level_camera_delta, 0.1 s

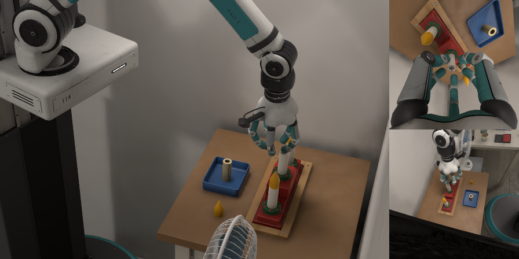R 213 942 1282, 6 99 10, 32 -12 94, 38, tips 0 -27 147, 25 -8 147, 16 22 147, -16 22 147, -26 -8 146. Camera 1125, 1 58 82, 100 -2 0

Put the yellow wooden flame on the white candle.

R461519482496498501501t500501500i500500500m500500500r499501500l500500500
